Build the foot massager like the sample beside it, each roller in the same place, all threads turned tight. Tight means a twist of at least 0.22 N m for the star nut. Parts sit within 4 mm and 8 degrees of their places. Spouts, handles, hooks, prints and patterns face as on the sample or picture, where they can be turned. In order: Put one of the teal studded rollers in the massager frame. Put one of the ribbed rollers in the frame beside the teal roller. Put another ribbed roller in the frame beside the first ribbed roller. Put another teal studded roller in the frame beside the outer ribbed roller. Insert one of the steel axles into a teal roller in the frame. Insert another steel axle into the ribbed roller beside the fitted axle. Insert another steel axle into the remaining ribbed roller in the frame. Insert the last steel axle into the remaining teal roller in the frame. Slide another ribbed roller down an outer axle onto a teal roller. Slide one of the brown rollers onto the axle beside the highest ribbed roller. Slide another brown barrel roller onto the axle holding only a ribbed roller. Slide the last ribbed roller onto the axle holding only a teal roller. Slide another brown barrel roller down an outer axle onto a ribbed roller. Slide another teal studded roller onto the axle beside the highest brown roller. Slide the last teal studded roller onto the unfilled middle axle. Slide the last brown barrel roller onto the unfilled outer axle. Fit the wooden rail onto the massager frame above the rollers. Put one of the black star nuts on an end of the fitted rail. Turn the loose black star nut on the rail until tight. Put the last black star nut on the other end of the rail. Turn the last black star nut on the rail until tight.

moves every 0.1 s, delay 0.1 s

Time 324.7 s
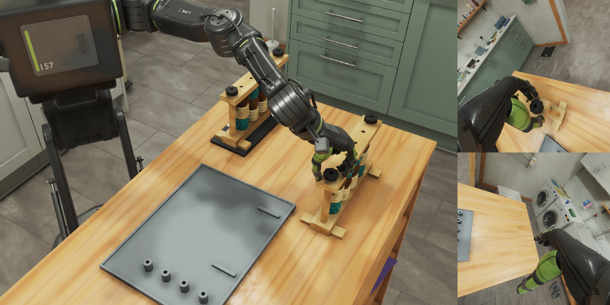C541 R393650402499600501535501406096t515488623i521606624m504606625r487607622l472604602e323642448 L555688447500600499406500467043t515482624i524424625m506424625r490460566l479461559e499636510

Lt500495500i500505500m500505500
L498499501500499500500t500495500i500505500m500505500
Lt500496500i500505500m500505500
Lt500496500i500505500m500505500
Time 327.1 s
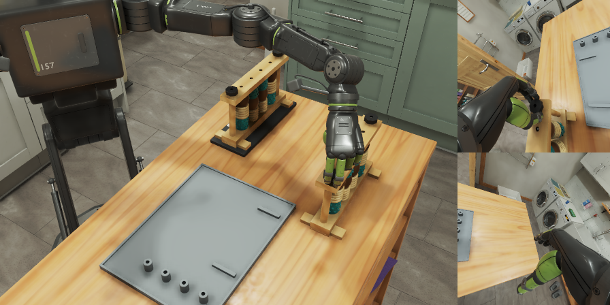C541 R393650402499600501534501406096t515488623i521606624m504606625r487607622l472604602e323642448 L555688447501600498508502600025t516474624i524435625m506434625r490458556l478459551e513643531

L498498501500501500500
hold
Lt499483495r500499500l500499500
hold
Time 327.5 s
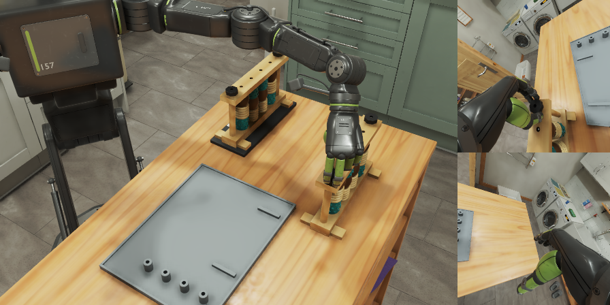C541 R393650403499600501534501406096t515488623i521606624m504606625r487607622l472604602e323642448 L555688447500600498510502600025t516474624i524435625m506434625r490458556l478459551e512643529

hold
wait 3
L497498501500499500500t499490498i499504499m500505499
L498498501500497500500t500499500i500501500m500501500
L498498500500487500500t500502500i500498500m500498500
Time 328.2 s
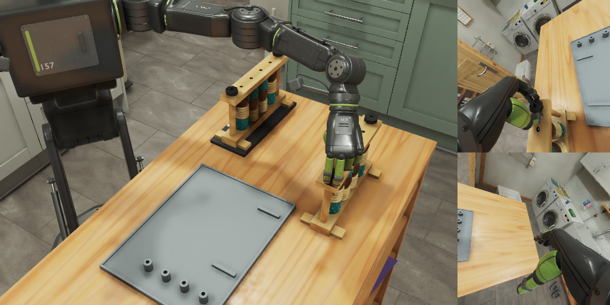C541 R393650403499600501534501406096t515488623i521606624m504606625r487607622l472604602e323642448 L554688447500600498509502600025t515474624i524435625m506434625r490457556l478458551e512643530

L498498501500476500500t500504500i500496500m500496500
L498499502500467500500t501507500i500490500m500490500r500501502l500501501
L499498501500463500500l501502503
L498498501499461500500t500503500m500495500r500502506l501502506
